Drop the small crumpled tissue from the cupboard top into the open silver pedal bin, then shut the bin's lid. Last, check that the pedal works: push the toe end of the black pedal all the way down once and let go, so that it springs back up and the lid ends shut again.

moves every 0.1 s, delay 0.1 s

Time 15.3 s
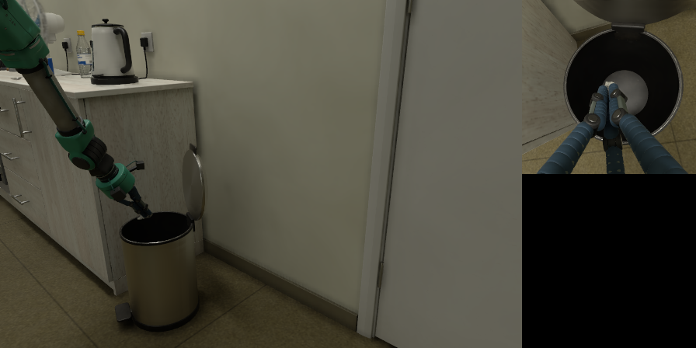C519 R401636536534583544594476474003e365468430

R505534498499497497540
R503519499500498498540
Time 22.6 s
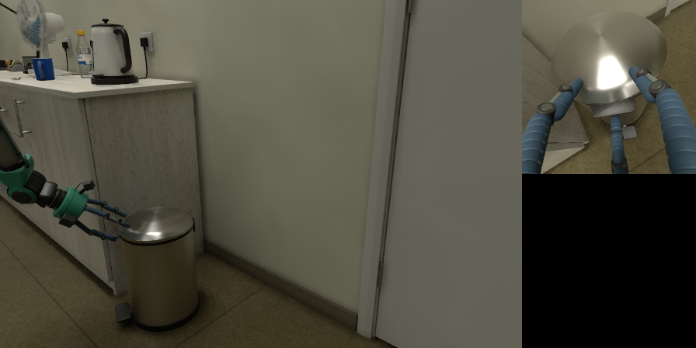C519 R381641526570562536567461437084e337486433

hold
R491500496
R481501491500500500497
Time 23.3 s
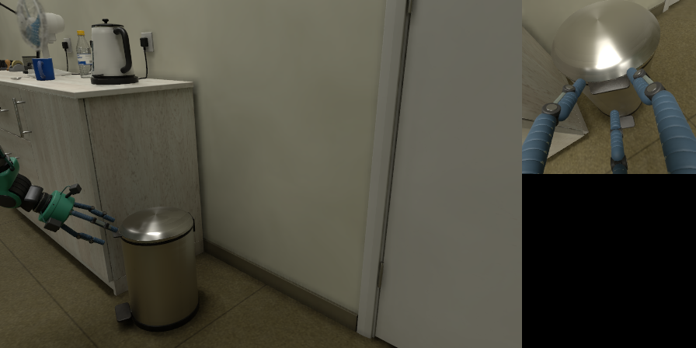C519 R373642522570562536567461437076e330486431

R497553496501497516500
R504555500501497517471
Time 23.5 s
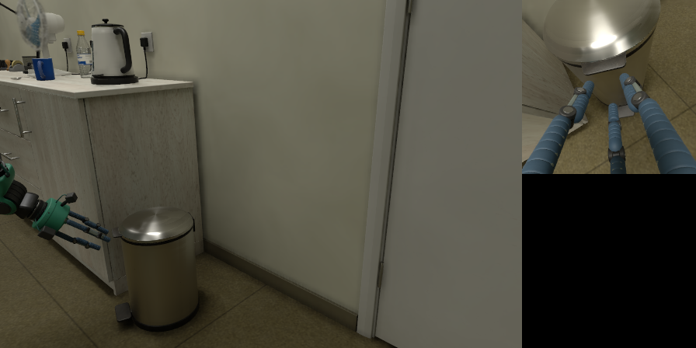C519 R367651518564567537571467437041e330490430

R510557502501497517500
R511556503501497517494
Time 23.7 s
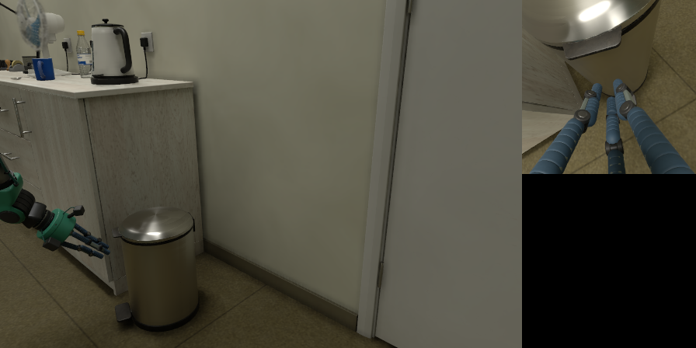C519 R368663518556574538575476438015e335496429

R512554502501497516500
R512549502502497515500
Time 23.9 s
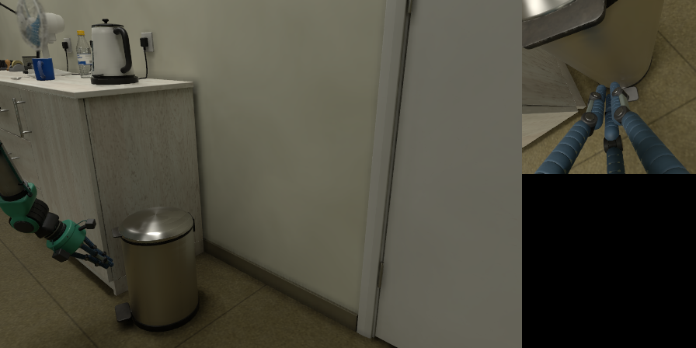C519 R369671519549578539577482439009e340504428

R511540502502497512500
R509530501501498509500
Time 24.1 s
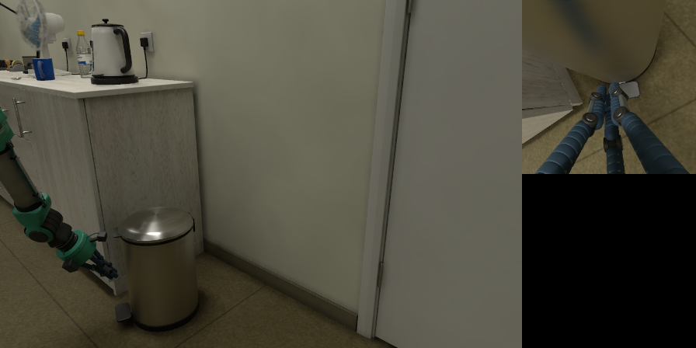C519 R372685519538583540580493441008e346512426

R505516502
hold
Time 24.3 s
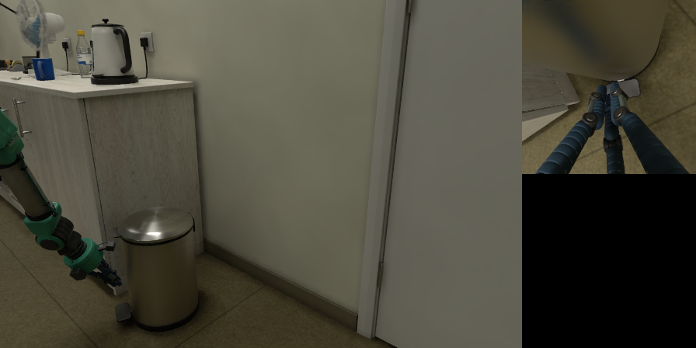C519 R373690519533585541581497442008e350518425

hold
hold
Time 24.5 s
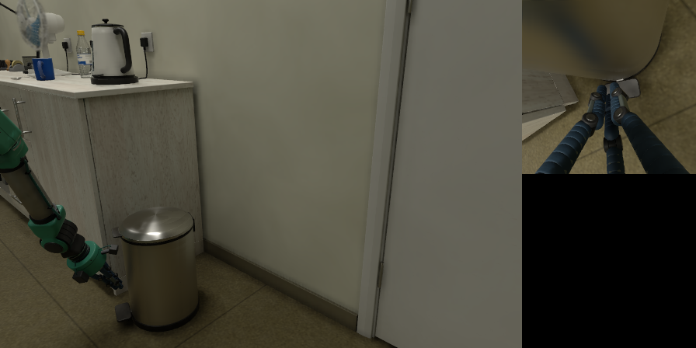C519 R374693520530586541581499442008e351519424

R501500500
hold
R501501500
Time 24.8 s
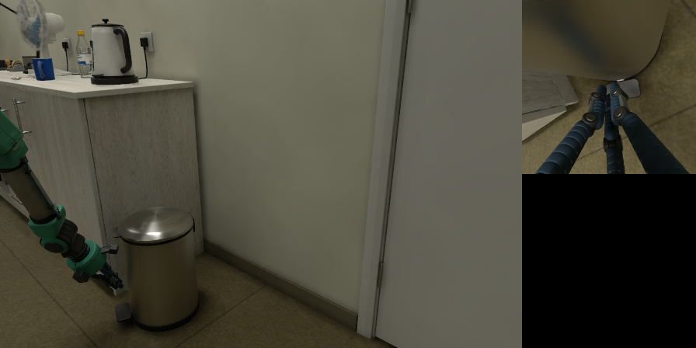C519 R374693520530586542581499442008e351519424

hold
hold
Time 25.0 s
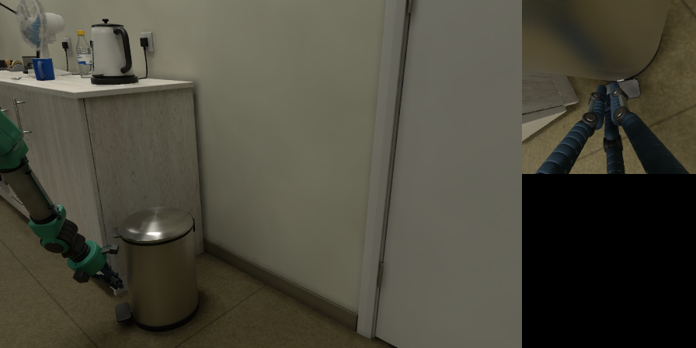C519 R374693520530586542581499442008e351519424

hold
R500500500
